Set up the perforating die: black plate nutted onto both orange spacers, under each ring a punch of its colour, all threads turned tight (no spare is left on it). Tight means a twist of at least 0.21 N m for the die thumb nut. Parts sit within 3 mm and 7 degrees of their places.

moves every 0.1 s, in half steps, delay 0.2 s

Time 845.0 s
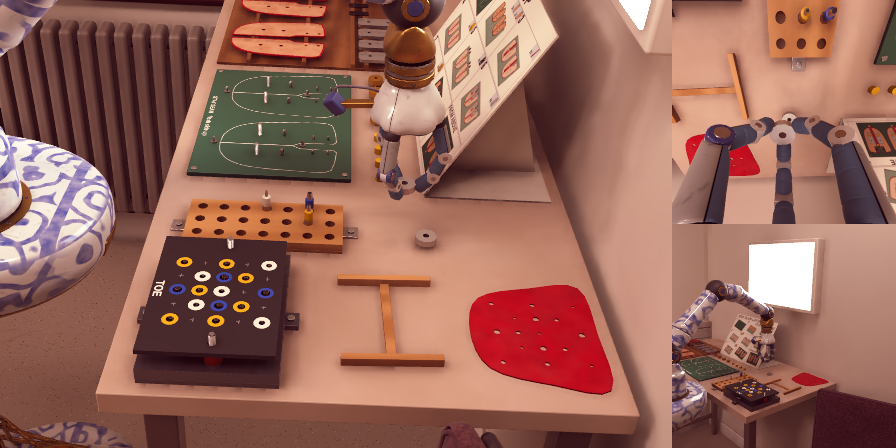C535 R523643481506600503549495587024t500479646i517509646m483509646e444549478

R405492468498470502500i489494495m510493495
R405494470500470502500
R405496470500470502500
R405498468500470502500
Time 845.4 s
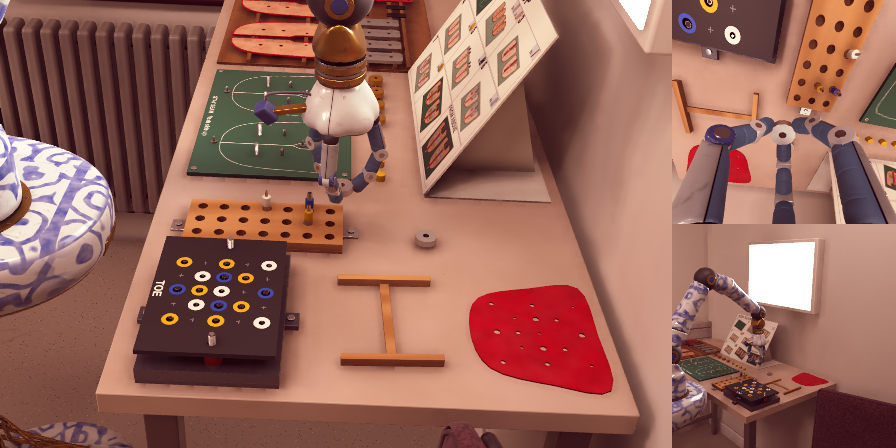C535 R503641475505600503528495596024t500479646i517509646m483509646e429537473

R405500468500470502500
R414504471500472502500
R426510475500474502500
R449514482498480502500
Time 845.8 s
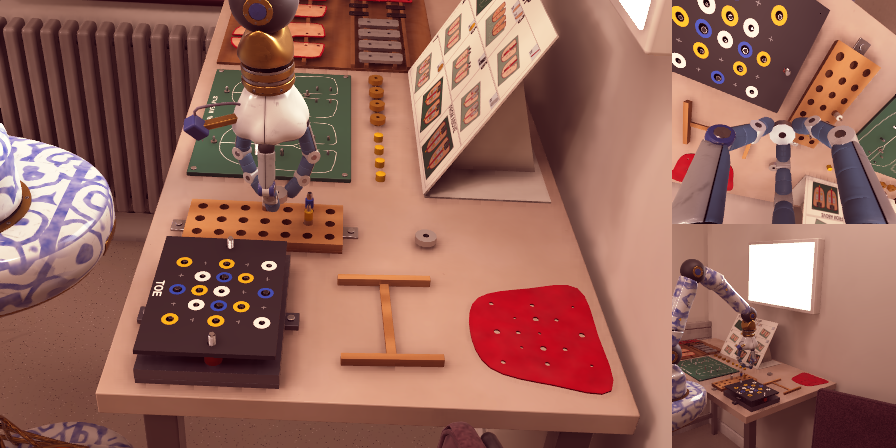C535 R482640468505600505506495600024t500479646i517509646m483509646e413530470

R477512491498490502500
R494508499
R502504500500500502500
R502502500
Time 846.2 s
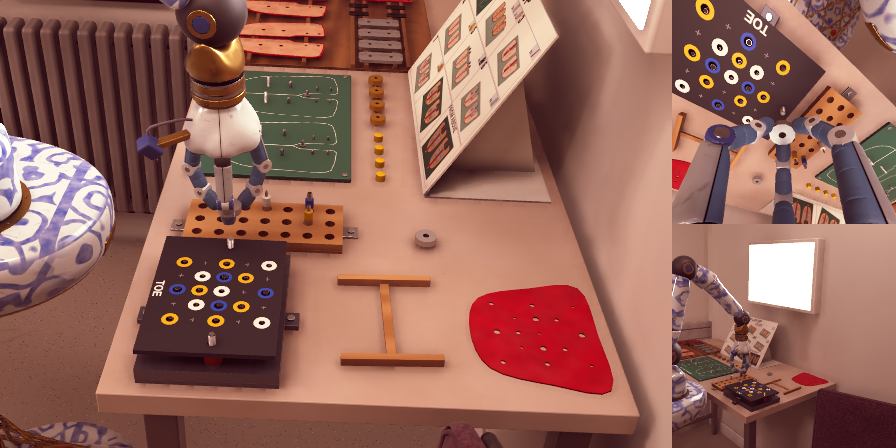C535 R471643464504600505492495600024t500479646i517509646m483509646e406528469

hold
hold
hold
R500502500t500509496
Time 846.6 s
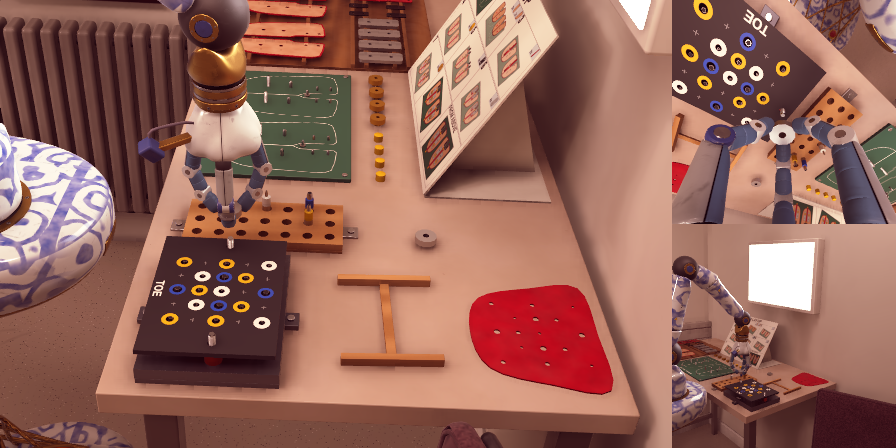C535 R471643464503600505492495600024t500479646i517509646m483509646e407528469

R500508500
R498510500
R498510500
R500510500
R500510500
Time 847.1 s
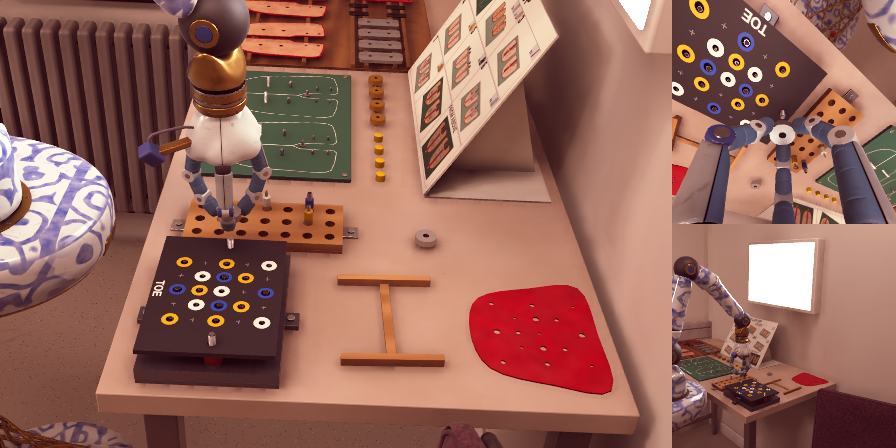C535 R471645464503600505492495600024t500479646i517509646m483509646e408529469

R500512500
R500512500
R500510500
R500510500
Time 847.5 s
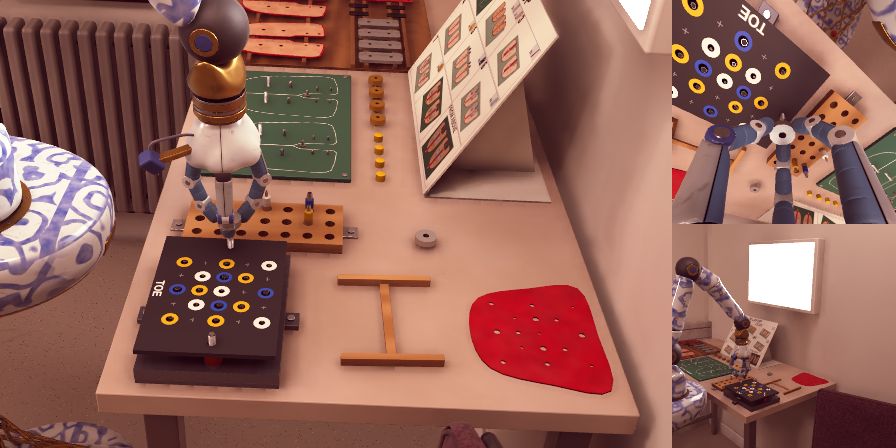C535 R471648464503600505492495600024t500479646i517509646m483509646e410529469

R500510500
R500512500
R498510500
R498510500
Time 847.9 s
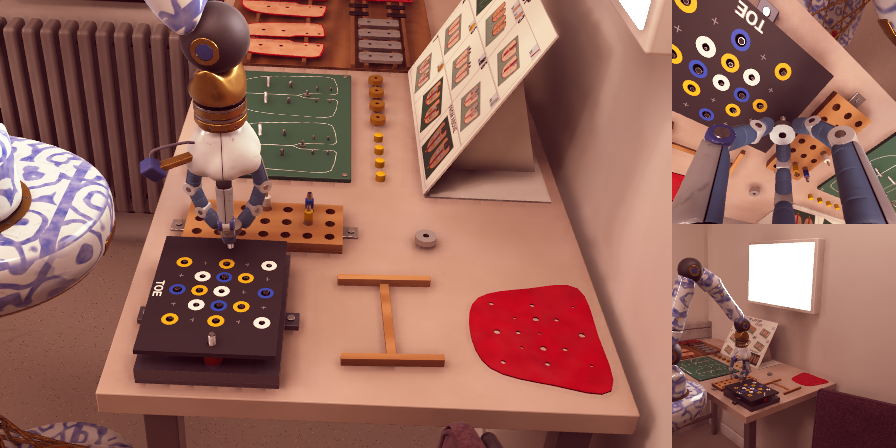C535 R471650464503600505492495600024t500479646i517509646m483509646e412530469

R500508500
R502508500
R500508500
R500510500
